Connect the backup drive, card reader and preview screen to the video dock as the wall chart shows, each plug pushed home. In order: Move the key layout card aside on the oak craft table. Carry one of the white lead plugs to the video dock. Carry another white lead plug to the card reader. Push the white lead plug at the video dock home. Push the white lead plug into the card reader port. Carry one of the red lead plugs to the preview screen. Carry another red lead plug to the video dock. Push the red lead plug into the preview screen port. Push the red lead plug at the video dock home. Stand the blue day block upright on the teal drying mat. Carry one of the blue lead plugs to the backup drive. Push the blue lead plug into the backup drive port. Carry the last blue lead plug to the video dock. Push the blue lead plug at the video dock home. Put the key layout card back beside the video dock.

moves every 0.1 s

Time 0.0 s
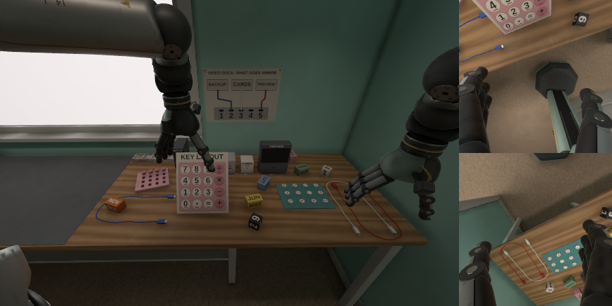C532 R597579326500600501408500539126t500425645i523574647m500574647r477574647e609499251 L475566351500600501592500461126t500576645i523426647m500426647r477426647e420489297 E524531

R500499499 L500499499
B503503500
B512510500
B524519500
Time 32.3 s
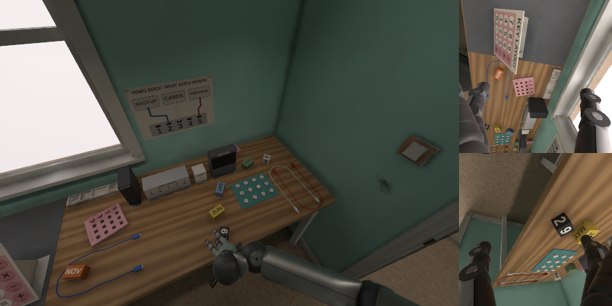C545 R508686307508590543418482554126t500424645i523603629m500574647r477603629e589629262 L288596296497598520446482582126t500576645i523398629m500426646r477399630e368523253 E500544

L503545507508490496500e489523485
L506547511509489496500e489526484
L509548516511487495500e490529483
L512548522513485494500e492531483
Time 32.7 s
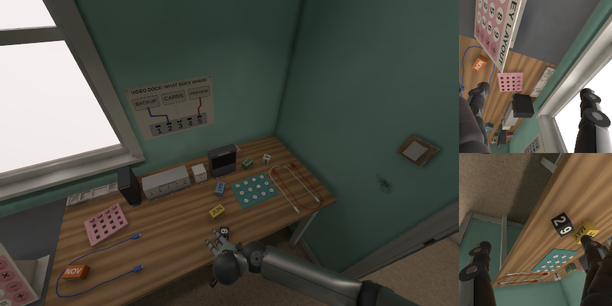C545 R508686307508590543418482554126t500424645i523603629m500574647r477603629e589629262 L289617302500595532431476569126t500576645i523398629m500426646r477399630e364533246 E500544

L517546529514484493500e492533483
L520542535516482492500e495536483
L523539541518480490500
L525532545520479488500
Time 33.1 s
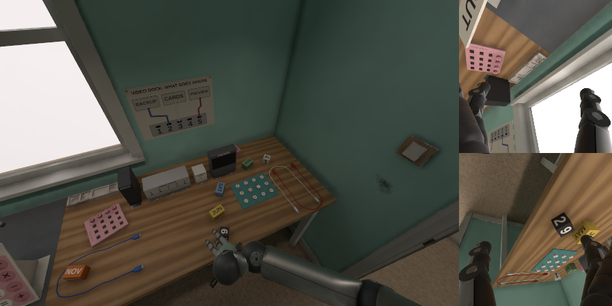C545 R508687307508590543418482554126t500424645i523603629m500574647r477603629e589629262 L298639320499582557411474537126t500576645i523398629m500426646r477399630e361549239 E500544

L526524548521477486500
L527514553523474484500e504546487
L527504554525472481500e506546489
L524494550526472479500e510548492
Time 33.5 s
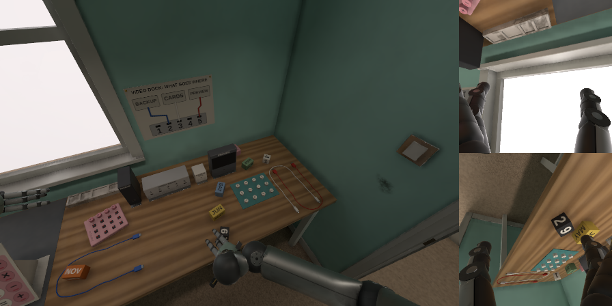C545 R508686307508590543418482554126t500424645i523603629m500574647r477603629e589629262 L308644344490559580400494492126t500576645i523398629m500426646r477399630e362568233 E500544

L521485548527471476500e514550495
L517478543529470472500e518551498
L512472534529470470500e521550501
L507469526530469467500e525548504
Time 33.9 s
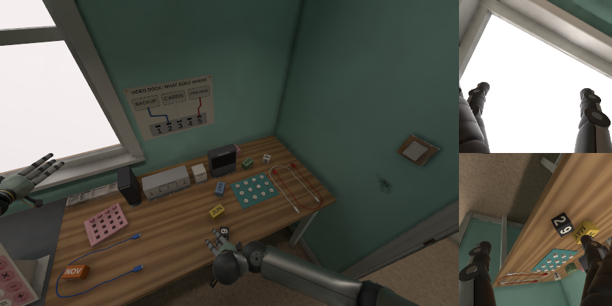C545 R508686307508590543418482554126t500424645i523603629m500574647r477603629e589629261 L313636360472533590417539460126t500576645i523398629m500426646r477399630e369589232 E500544

L503468516531469464500e528547507
L500470506532470463500e531544509
L497475497532470462500e534542512
L494483489532470459500e536538516
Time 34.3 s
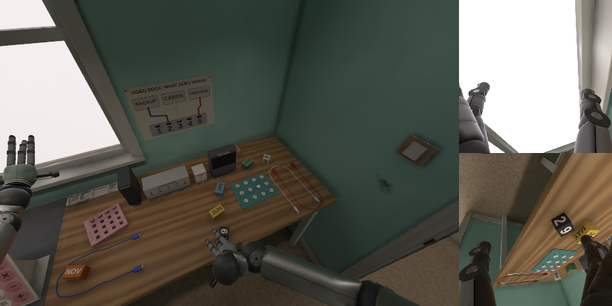C545 R508686307508590543418482554126t500424645i523603629m500574647r477603629e589629262 L311623363440514578485595471126t500576645i523397629m500426646r477399630e382608235 E500544

L493493483529470456500e534532519
L495504483523473458500e528522521
L498511486516476461500e520513522
L503513488511479464500e514506523
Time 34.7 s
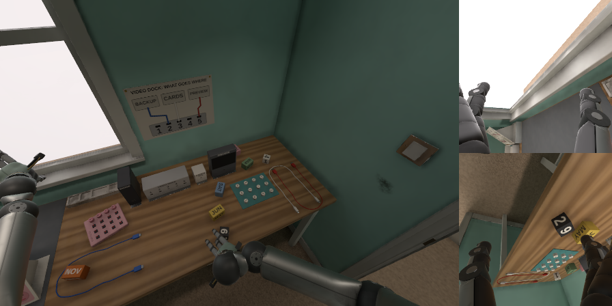C545 R508686307508590543418482554126t500424645i523603629m500574647r477603629e588629261 L309627356426534558548587510126t500576645i523398629m500426646r477399630e394619243 E500544

L507514489508481467500e512503522
L511513489507481470500e510502521
L514511489506482472500e508501520
L517509489504483473500e508500519
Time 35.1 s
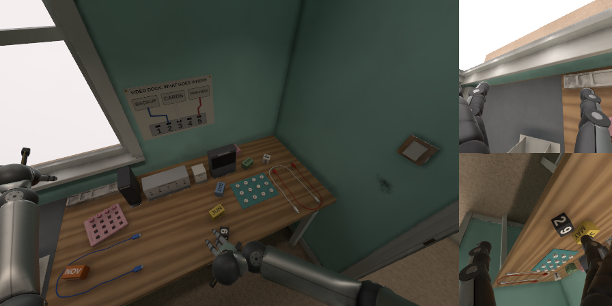C545 R508686307508590543418482554126t500424645i523603629m500574647r477603629e588629261 L313633352432558545573560534126t500576645i523398629m500426646r477399630e400620251 E500544

L519507489503484476500e507498518
L520506489502484478500e507498517
L520505490502485480500e506498516
L520503491501487482500e505498515
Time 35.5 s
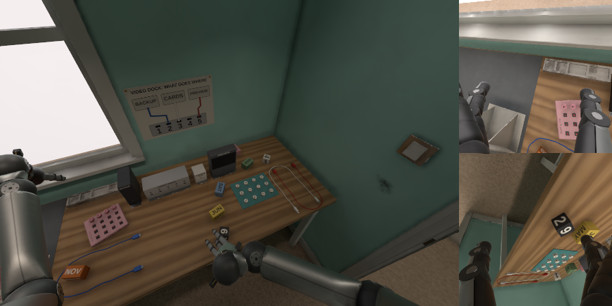C545 R508686307508590543418482554126t500424645i523603629m500574647r477603629e588629261 L323637347448579532577528557126t500576645i523398629m500426646r477399630e403620258 E500544

L519501492500488484500e504497514
L518500492500489485500e504497513
L516499492499491488500
L514499493499492490500
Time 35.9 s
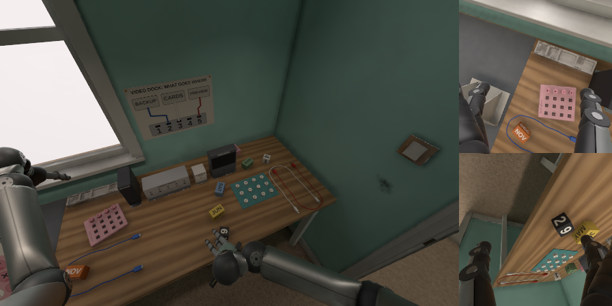C545 R508686307508590543418482554126t500424645i523603629m500574647r477603629e588629261 L331638344460588525572513569126t500576645i523398629m500426646r477399630e405620263 E500544

L512499495499493492500
L510498496499495494500
L507498497500497496500
L504499497500498497500
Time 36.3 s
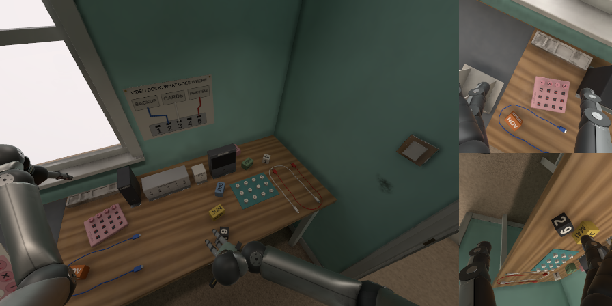C545 R508686307508590543418482554126t500424645i523603629m500574647r477603629e588629261 L334638343467592522567507574126t500576645i523398629m500426646r477399630e406619265 E500544

hold
hold
hold
B501498498
B503491490
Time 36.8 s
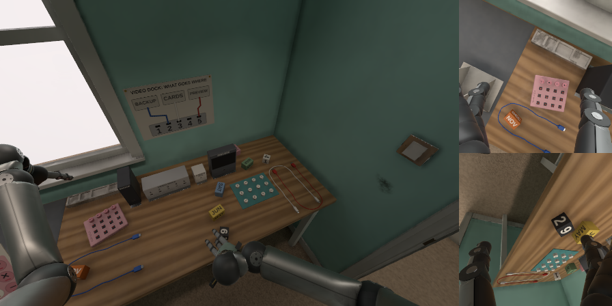C545 R508686307508590543418482554126t500424645i523603629m500574647r477603629e589629262 L334638343467592521567507574126t500576645i523398629m500426646r477399630e407619266 E500544

B506481479
B510471468
R506500500 B513461458
B515453450
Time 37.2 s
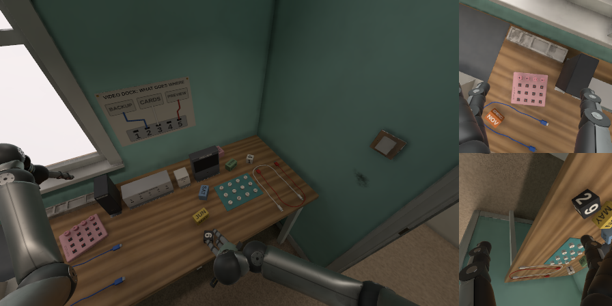C545 R510686307508590543418482554126t500424645i523603629m500574647r477603629e595629261 L336638343468592522567506574126t500576645i523397629m500426646r477399630e412619269 E500544

B516447444
B517442437
B518440434
B519437431
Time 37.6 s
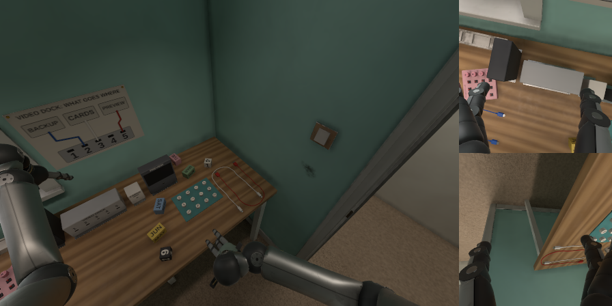C545 R508686306508590543418482554126t500424645i523603629m500574647r477603629e589629261 L335638342467592521567507574126t500576645i523398629m500426646r477399630e407619265 E500544

B519435430
B518439433
B517442437
B516447442
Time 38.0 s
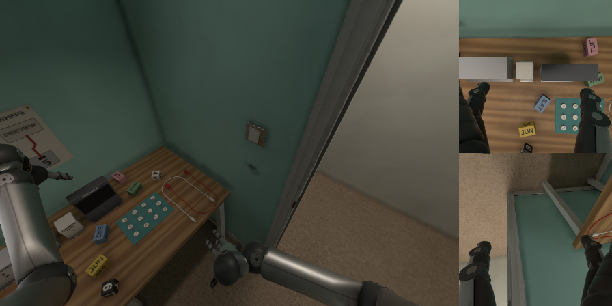C545 R508686306508590542418482554126t500424645i523603629m500574647r477603629e588629260 L334638342467592521567507574126t500576645i523398629m500426646r477399630e406619264 E500544

B514453449
B512460456
B510470467
B508479476
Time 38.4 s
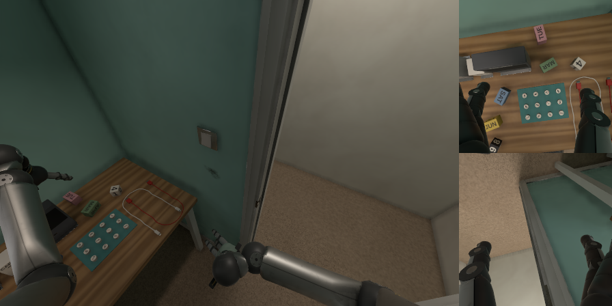C545 R507686306507590543418481554126t500424645i523603629m500574647r477603629e587629261 L334637342467592521567507574126t500576645i523398629m500426646r477399630e405619265 E500544

B504490488
hold
hold
hold
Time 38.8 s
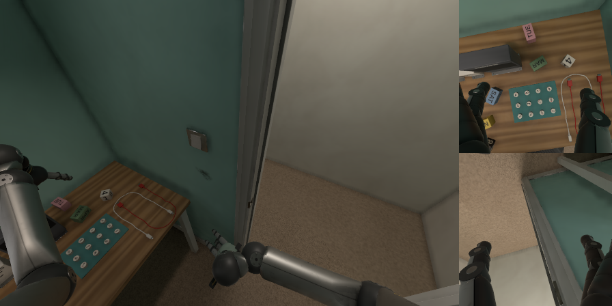C545 R508686306508590543418482554126t500424645i523603629m500574647r477603629e588629261 L334638342467592521567507574126t500576645i523398629m500426646r477399630e406619265 E500544

hold
hold
hold
hold
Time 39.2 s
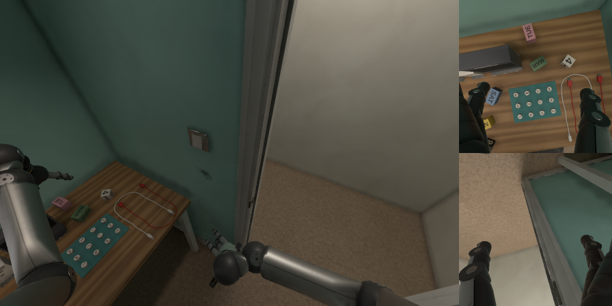C545 R508686307508590543418482554126t500424645i523603629m500574647r477603629e588629261 L334638343467592521567507574126t500576645i523398629m500426646r477399630e406619265 E500544

hold
hold
hold
R504499499500503502500t500503500m500497500 L506502498t500496500m500504500
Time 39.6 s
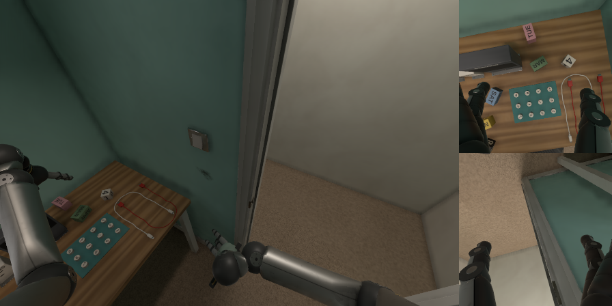C545 R508686307508590543418482554126t500424645i523603629m500574647r477603629e589629261 L334638343467592521567507574126t500576645i523398629m500426646r477399630e407619266 E500544

R506499498499507504500t500507500m500493500 L513506498499500499500t500493500m500508500
R509499497498512506500t500510500m500490500 L520511496498500498500t500490499m500510500
R512498496498517508500t500511500m500490500 L526516495498500498500t500490499m500511500
R515497495497521510500t500510500m500490500 L534522494498500497500t500491499m500511500
